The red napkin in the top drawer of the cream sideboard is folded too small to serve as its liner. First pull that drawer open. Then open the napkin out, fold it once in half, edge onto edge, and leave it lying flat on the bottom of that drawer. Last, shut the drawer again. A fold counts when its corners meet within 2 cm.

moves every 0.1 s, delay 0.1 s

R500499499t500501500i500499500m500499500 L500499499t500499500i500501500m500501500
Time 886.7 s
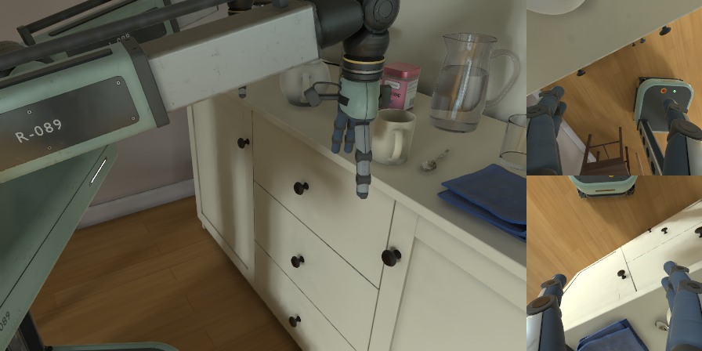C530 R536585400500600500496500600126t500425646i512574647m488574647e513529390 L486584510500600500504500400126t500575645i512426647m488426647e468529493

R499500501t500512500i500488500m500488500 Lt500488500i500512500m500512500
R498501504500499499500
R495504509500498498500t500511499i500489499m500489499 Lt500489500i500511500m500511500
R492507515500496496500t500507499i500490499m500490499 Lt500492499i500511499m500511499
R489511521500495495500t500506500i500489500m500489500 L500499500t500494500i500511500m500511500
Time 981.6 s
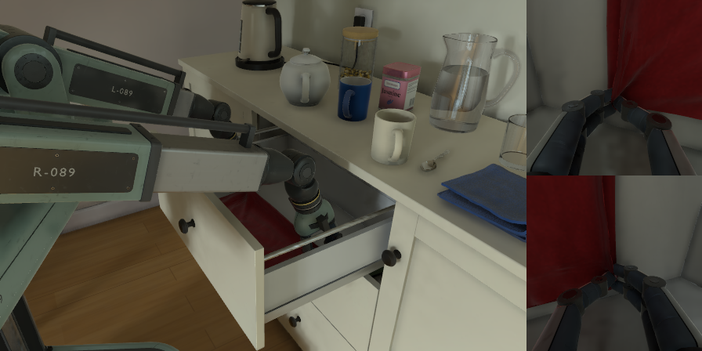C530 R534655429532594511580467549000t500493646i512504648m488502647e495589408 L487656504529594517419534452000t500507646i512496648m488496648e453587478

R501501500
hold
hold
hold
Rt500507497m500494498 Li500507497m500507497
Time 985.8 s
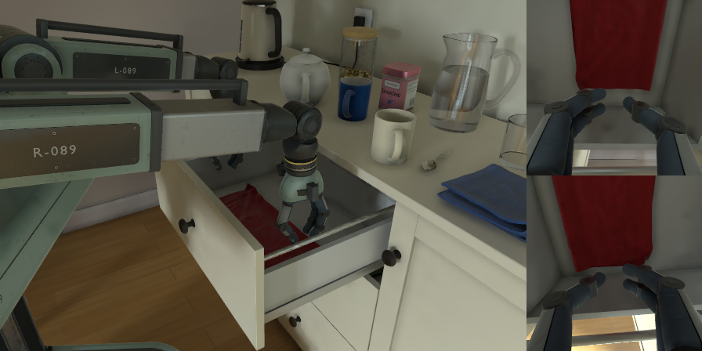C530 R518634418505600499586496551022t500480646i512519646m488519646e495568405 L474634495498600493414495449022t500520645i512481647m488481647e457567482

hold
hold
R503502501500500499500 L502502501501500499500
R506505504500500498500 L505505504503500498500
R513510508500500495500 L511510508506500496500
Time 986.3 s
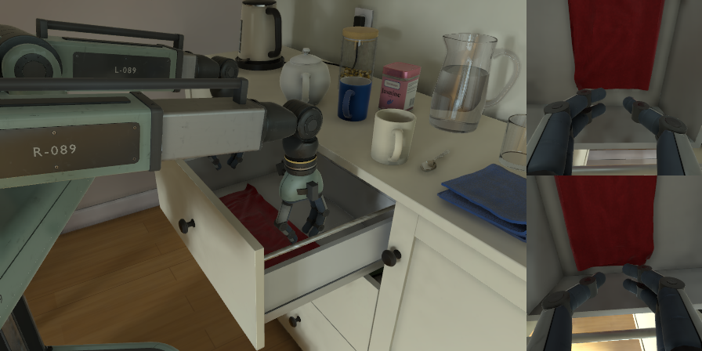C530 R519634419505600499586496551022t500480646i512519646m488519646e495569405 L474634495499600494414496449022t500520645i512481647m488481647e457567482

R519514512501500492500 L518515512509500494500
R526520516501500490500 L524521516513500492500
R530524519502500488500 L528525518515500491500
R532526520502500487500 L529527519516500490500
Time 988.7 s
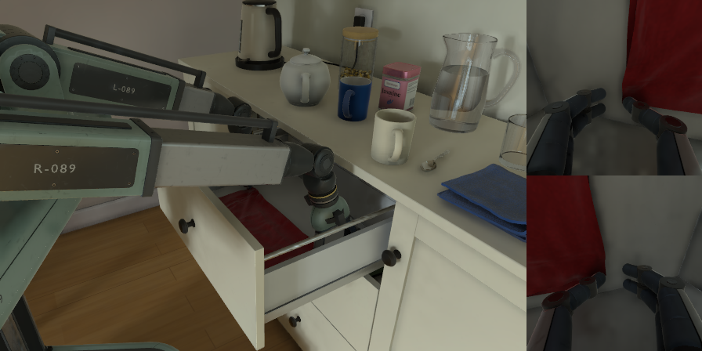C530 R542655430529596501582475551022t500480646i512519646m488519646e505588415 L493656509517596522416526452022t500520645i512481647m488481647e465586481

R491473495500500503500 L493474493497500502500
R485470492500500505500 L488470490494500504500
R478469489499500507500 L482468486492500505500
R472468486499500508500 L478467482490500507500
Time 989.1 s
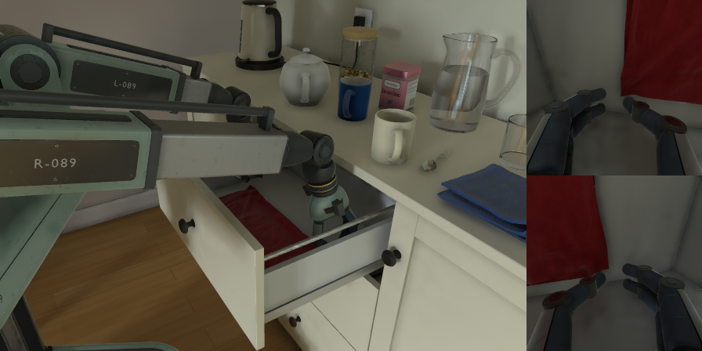C530 R538647428526597501583477551022t500480646i512519646m488519646e503580413 L490648507514597518416522451022t500520645i512481647m488481647e463578481

R468468484499500510500 L474466479488500508500
R466467483499500511500 L473466478487500508500
R466469483499500511500 L473467478487500508500
R469471485499500510500 L475471480488500507500
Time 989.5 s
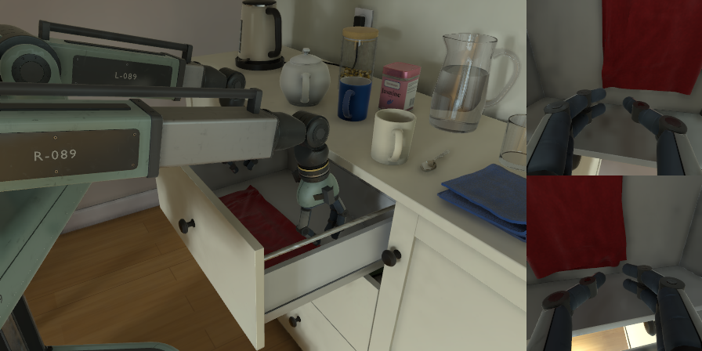C530 R527636423514599500585488551022t500480646i512519646m488519646e498570409 L481636500505600504414507449022t500520645i512481647m488481647e459569481

R473476487499500509500 L479475482489500507500
R480482490499500507500 L484481487492500505500
R486488493499500505500 L489486490494500504500
R492493496
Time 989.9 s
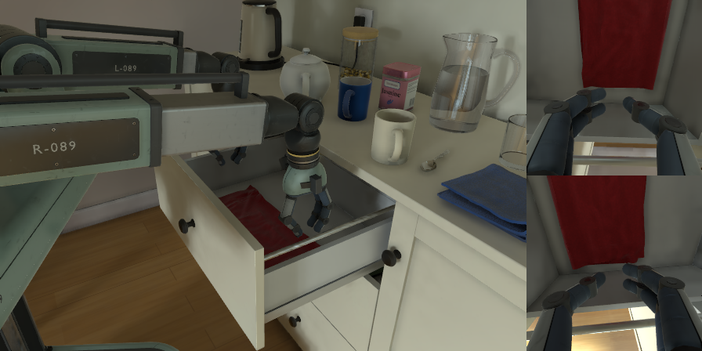C530 R520630420507600499586495551022t500480646i512519646m488519646e495565406 L475630495500600495414497449022t500520645i512481647m488481647e457564482

hold
R499498499
hold
hold
R499496500500498501500t500505500i500496500m500496500 L500496500
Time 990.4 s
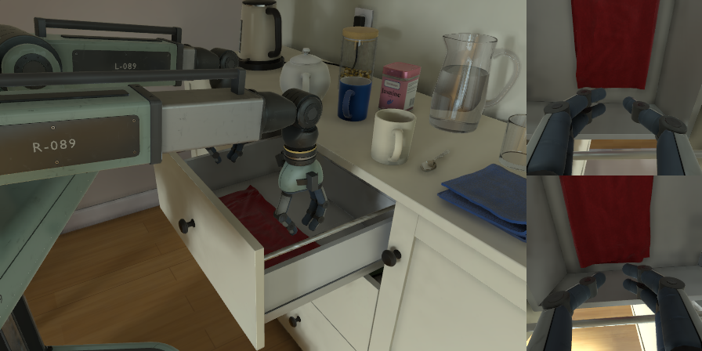C530 R518628419505600499586496551022t500480646i512519646m488519646e495564405 L474629494498600493414495449022t500520645i512481647m488481647e457563482

R497492500499496501500 L500492500
R493484500498492501500t500505500i500496500m500496500 L500484499
R489477501497488501500t500505500i500496500m500496500 L500476499
R485468501497483502500t500505500i500496500m500496500 L500468499
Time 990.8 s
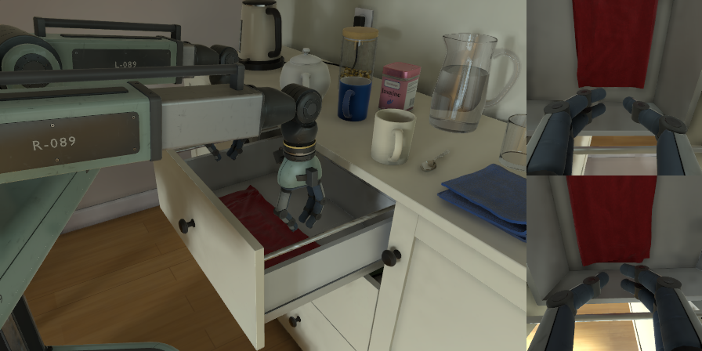C530 R516625419504600498582498557013t500485646i512515646m488515646e494561406 L474625494498600493414495449022t500520645i512481647m488481647e457560482

R483462501496479502500t500505500i500496500m500496500 L500462499
R481459501496477503500t500505500i500496500m500496500 L500459500
R481457502495476503500t500505500i500496500m500496500 L500457500
R479458502495476503500t500505500i500496500m500496500 L500458500
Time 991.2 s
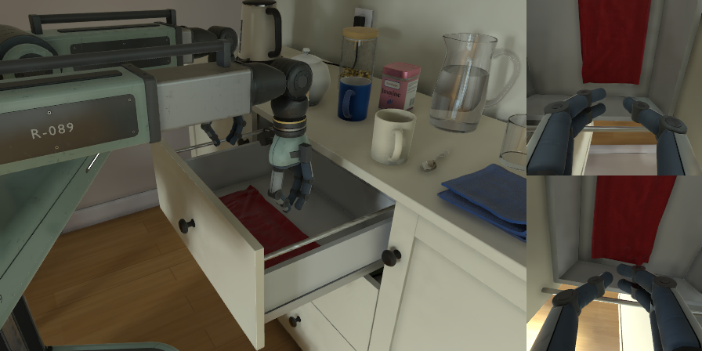C530 R511612420502600494566503575002t500491646i512510646m488511646e489551408 L474613494498600493414495449022t500520645i512481647m488481647e457551481

R478460502495476503500i500495500m500495500 L499459500
R474466502495476503500i500495500m500495500 L498464502
R470473503495476503500i500498500m500498500 L496470505
R464482503495476503500t500504498i500498499m500498499 L494477509
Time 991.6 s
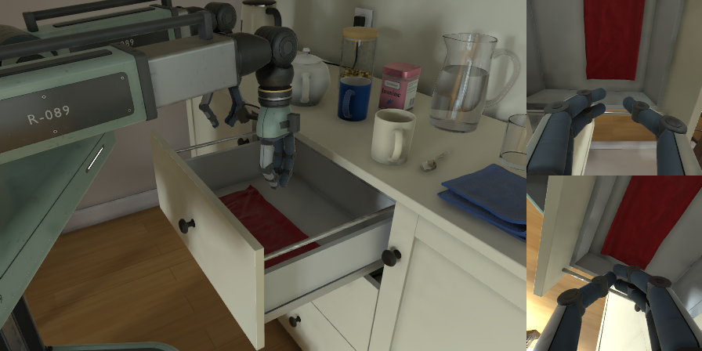C530 R503601420502599489544509589000t500494646i512506647m488506647e483542411 L473601495498600493414495449022t500520645i512481647m488481647e456542482

R459489504495476503500t500506497i500497498m500497498 L492483511
R456495503495476503500 L491488513
R454498503495476503500t500502499i500499499m500499499 L491491514
R453500504495476503500i500499500m500499500 L491492514
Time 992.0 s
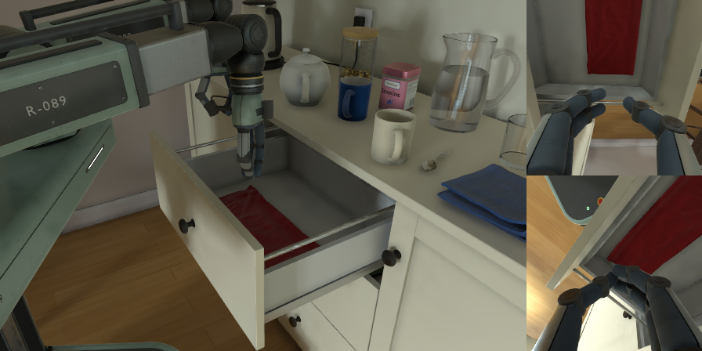C530 R489599422502599484519515597000t500496645i512505646m488506646e471540413 L471596499498600493414495449022t500520645i512481647m488481647e454538485

R453501504495476503500 L490492514
R453501504495476503500m500499500 L490492514
R453501504495476503500 L490492515
R453500504496476503500 L491492515
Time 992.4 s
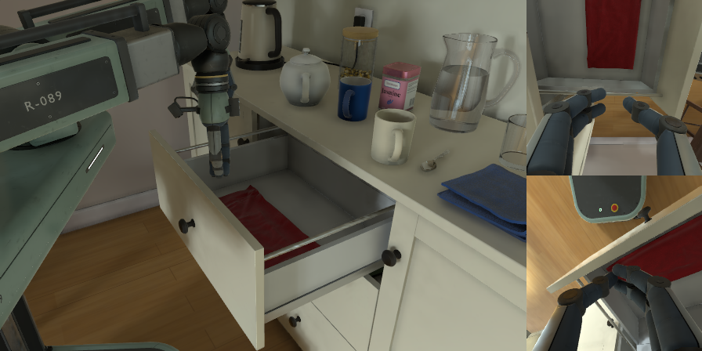C530 R474599423505598480492521598000t500496645i512506646m488506646e457541416 L468594504498600493414495449022t500520645i512481647m488481647e452536489

R453501504496477503500 L490492514
R456505503496478503500 L491492513
R460511503496480502500 L492493512
R469522502497484502500 L494494510
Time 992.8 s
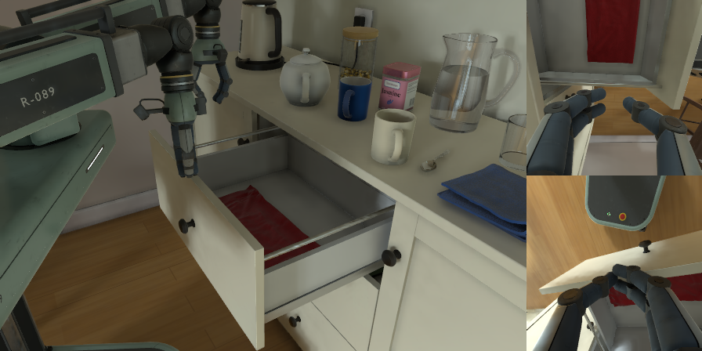C530 R460600425507597477468525591000t500496645i512506646m488506646e443543417 L465592508498600493414495449022t500520645i512481647m488481647e450535493

R477534502498489502500 L496496507
R486546501499493501500 L498497504
R493554500
R498556500
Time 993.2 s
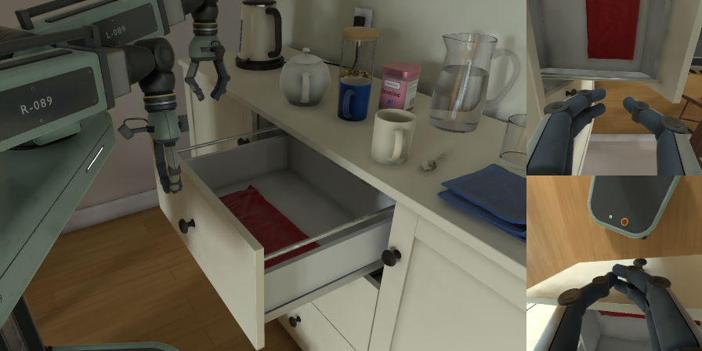C530 R454613425509596475458526587000t500496645i512506646m488506646e438553418 L464591510498600493414495449022t500520645i512481647m488481647e450534495

R502552501
R506542503 L500499499
R510530505
R516517509502500499500
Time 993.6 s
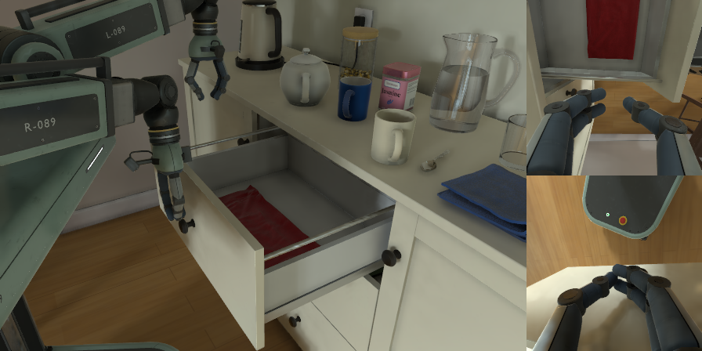C530 R455628426509596475458526587000t500496645i512506646m488506646e439565419 L463591510498600493414495449022t500520645i512481647m488481647e450534495

R522508512503500497500
R529503516506499495500
R534500519509499492500
R540499522511498490500
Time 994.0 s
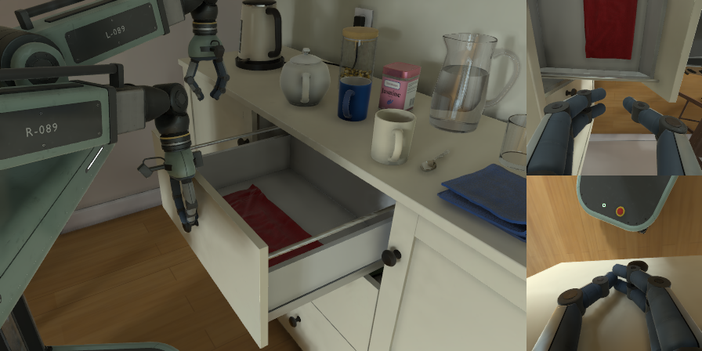C530 R463631431514597480458524588000t500496645i512506646m488506646e443566421 L463591510498600493414495449022t500520645i512481647m488481647e450534495

R543499525513498489500
R545499526514498488500
R547499527514498487500
R547499527514498487500
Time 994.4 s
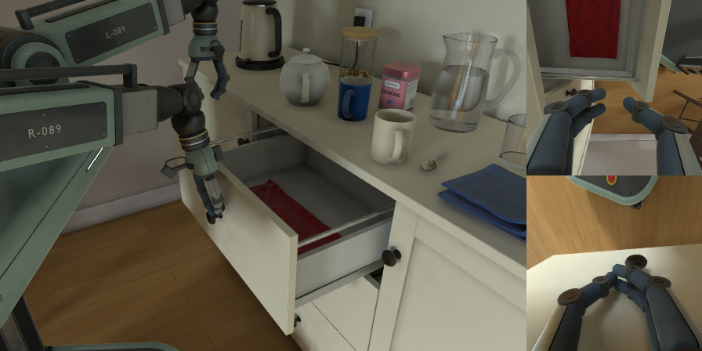C530 R479631440528596496459516590000t500496645i512506646m488506646e449567422 L463591510498600493414495449022t500520645i512481647m488481647e450534495

R547499527515498487500
R547499527515498487500
R548499527515498486500
R548499527515497486500
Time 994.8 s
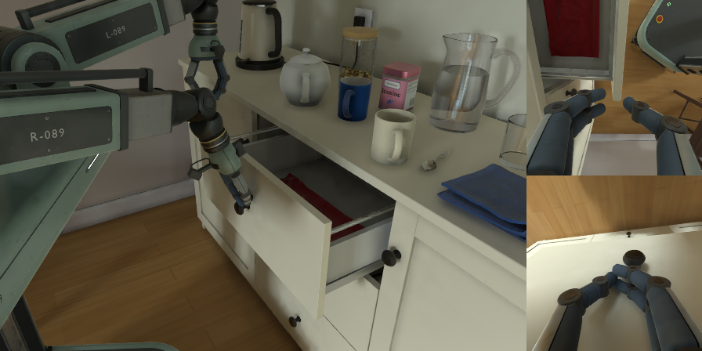C530 R495631450541590512459507591000t500496645i512506646m488506646e455569422 L463591510498600493414495449022t500520645i512481647m488481647e450534495

R548500527515497486500
R547500527515497486500
R547500527515498487500
R544500525514498488500
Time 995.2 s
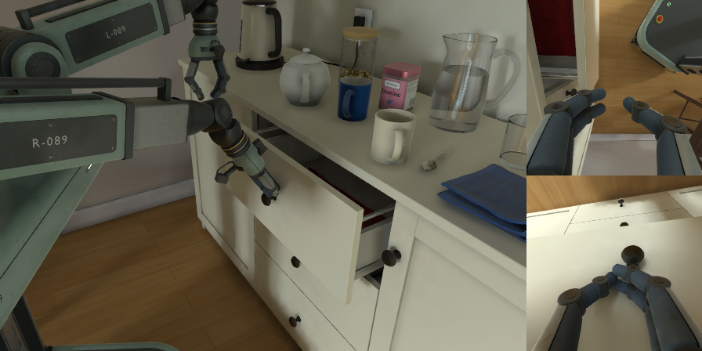C530 R508631458552582525457500590000t500496645i512506646m488506646e462575423 L463591510498600493414495449022t500520645i512481647m488481647e450534495

R541500523512498489500
R534500519509498491500
R527500515507499494500
R521500511
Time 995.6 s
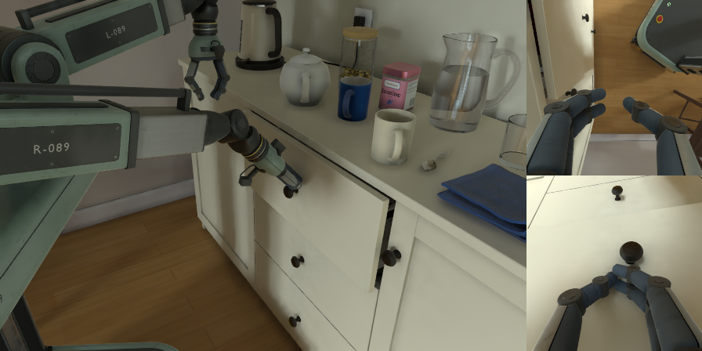C530 R521631465560572535455495589000t500496645i512506646m488506646e469579425 L463591510498600493414495449022t500520645i512481647m488481647e450534495

R516500509
R512499507501500499500
R510499505
R507499503
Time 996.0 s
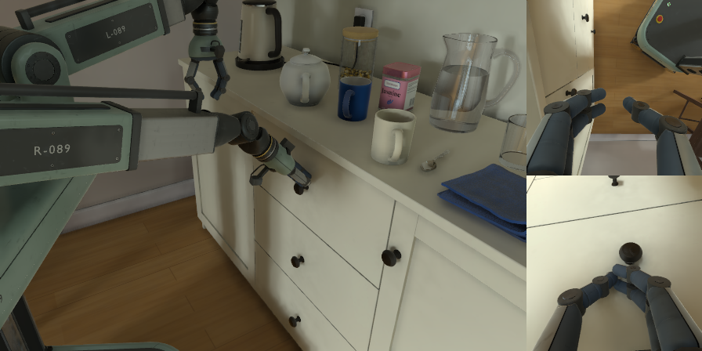C530 R525631467561571536455494589000t500496645i512506646m488506646e473580427 L463591510498600493414495449022t500520645i512481647m488481647e450534495

R505499502
hold
hold
hold
hold
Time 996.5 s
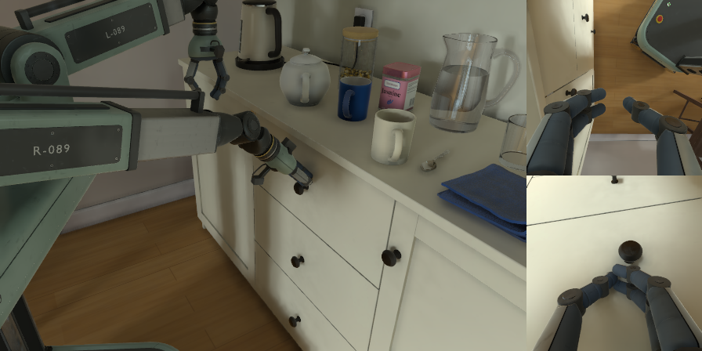C530 R525631468561571536454494589000t500496645i512506646m488505645e473581427 L463591510498600493414495449022t500520645i512481647m488481647e449534495

hold
L501500500
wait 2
R501497498
R496495495 L501499499
R487491490
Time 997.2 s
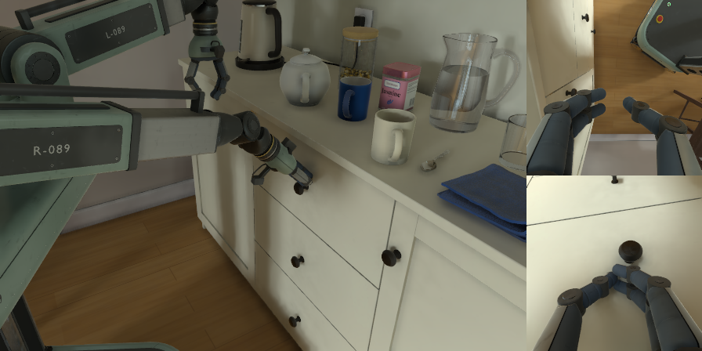C530 R525630467561571536454494589000t500496645i512506646m488506646e473580427 L464591511498600493414495449022t500520645i512481647m488481647e450534495

R475488485
R465483479t500497500i500503500m500503500
R458481474t500489501i500509501m500509501
R458481474t500484501i500513501m500513501
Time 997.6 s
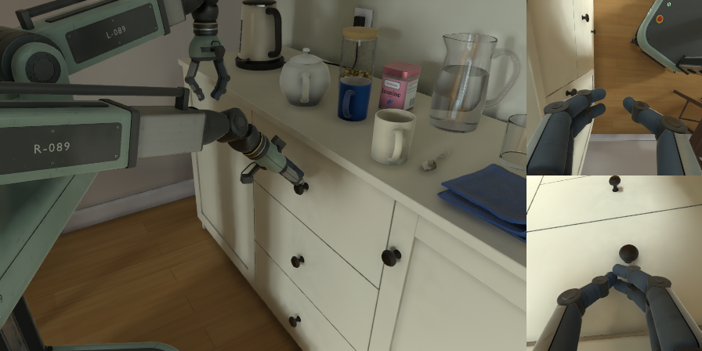C530 R516626462561571536455494589000t500493645i512508646m488508646e464576421 L464591510498600493414495449022t500520645i512481647m488481647e450534495

R462483476t500486500i500512500m500512500
R471487481t500491500m500508500
R479491487
R488495492
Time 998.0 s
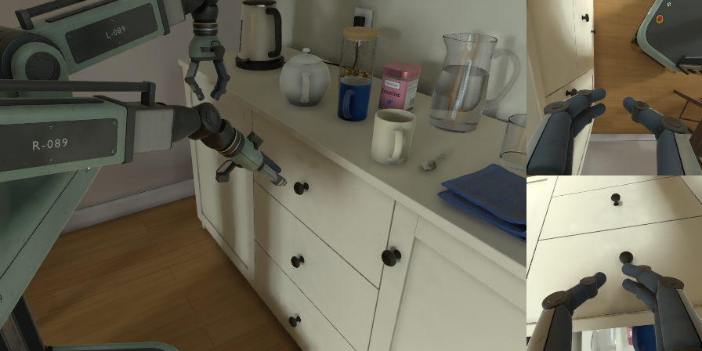C530 R505622455561571536454494589023t500479645i512519646m488519646e454572414 L464591510498600493414495449022t500520645i512481647m488481647e450534495

hold
hold
hold
hold
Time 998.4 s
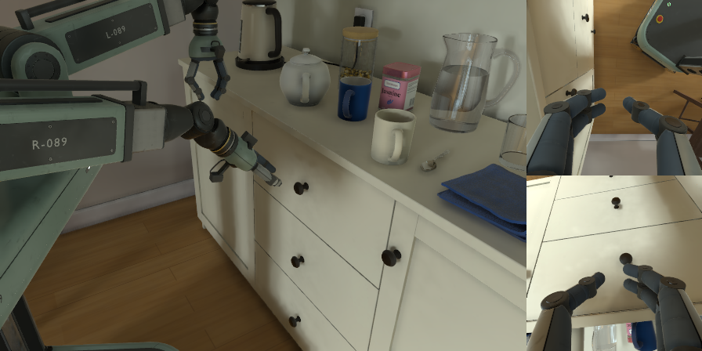C530 R504621455561571536455494589024t500479645i512520646m488520647e452572413 L464591510498600493414495449022t500520645i512481647m488481647e450534495

hold
hold
hold
hold
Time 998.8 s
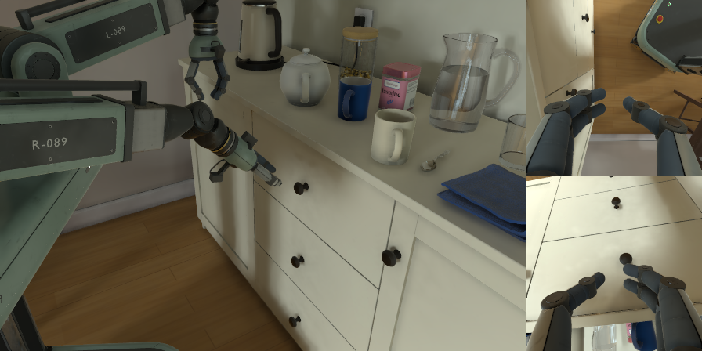C530 R504621455561571536455494589024t500479645i512520646m488520647e452572413 L464591510498600493414495449022t500520645i512481647m488481647e450534495

hold
hold
hold
hold
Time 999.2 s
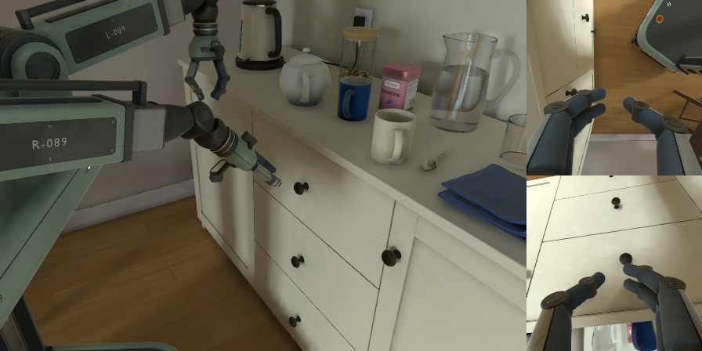C530 R504621455561571536455494589024t500479645i512520646m488520647e452572413 L464591510498600493414495449022t500520645i512481647m488481647e450534495

done
